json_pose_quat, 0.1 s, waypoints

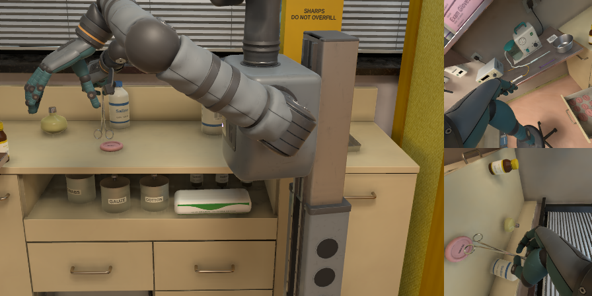R 370 -538 166, -25 -65 -72, 94 -34 -2, 0, tips 17 36 107, 19 55 108, 6 45 63, -10 43 56, -22 42 51. L 439 -45 277, 0 0 -100, -100 0 0, 96, tips 15 12 123, 21 -106 124, 4 -106 125, -13 -107 122, -28 -104 102. Camera 359 1012 569, -21 -91 -35, -98 21 2
{"right": {"position": [0.370, -0.538, 0.166], "rotation": [0.208, 0.757, 0.534, -0.314], "gripper": 0.000, "thumb": [0.017, 0.036, 0.107], "index": [0.019, 0.055, 0.108], "middle": [0.006, 0.045, 0.063], "ring": [-0.010, 0.043, 0.056], "little": [-0.022, 0.042, 0.051]}, "left": {"position": [0.439, -0.045, 0.277], "rotation": [0.000, 0.707, -0.707, -0.001], "gripper": 0.096, "thumb": [0.015, 0.012, 0.123], "index": [0.021, -0.106, 0.124], "middle": [0.004, -0.106, 0.125], "ring": [-0.013, -0.107, 0.122], "little": [-0.028, -0.104, 0.102]}}

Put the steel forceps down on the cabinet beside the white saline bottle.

{"right": {"position": [0.338, -0.585, 0.157], "rotation": [0.199, 0.774, 0.507, -0.322], "thumb": [0.019, 0.044, 0.102], "index": [0.020, 0.051, 0.105], "little": [-0.021, 0.041, 0.052]}}
